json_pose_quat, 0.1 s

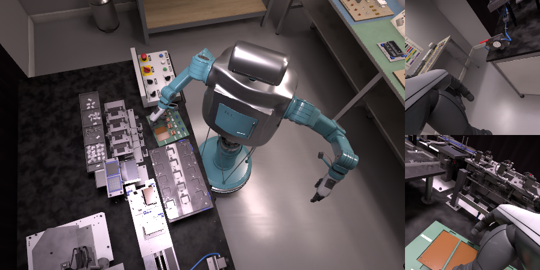R 212 -402 226, 20 27 -94, 81 -59 0, 41, tips 15 9 125, 15 85 125, 6 44 74. L 265 465 464, 0 0 -100, -100 -1 0, 39, tips 15 -10 124, 15 -84 125, 6 -44 74. Base. Camera 798 84 1634, -42 -15 -89, -45 89 6
{"right": {"position": [0.212, -0.402, 0.226], "rotation": [0.076, -0.877, -0.449, -0.153], "gripper": 0.041, "thumb": [0.015, 0.009, 0.125], "index": [0.015, 0.085, 0.125], "middle": [0.006, 0.044, 0.074]}, "left": {"position": [0.265, 0.465, 0.464], "rotation": [0.001, -0.710, 0.704, -0.002], "gripper": 0.039, "thumb": [0.015, -0.010, 0.124], "index": [0.015, -0.084, 0.125], "middle": [0.006, -0.044, 0.074]}, "base": [0.000, 0.000, 0.000]}

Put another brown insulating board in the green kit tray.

{"right": {"position": [0.242, -0.388, 0.258], "rotation": [0.084, -0.850, -0.498, -0.149], "gripper": 0.040, "index": [0.015, 0.084, 0.125]}, "left": {"rotation": [0.000, -0.710, 0.704, -0.001], "thumb": [0.014, -0.009, 0.124], "index": [0.015, -0.083, 0.125]}}
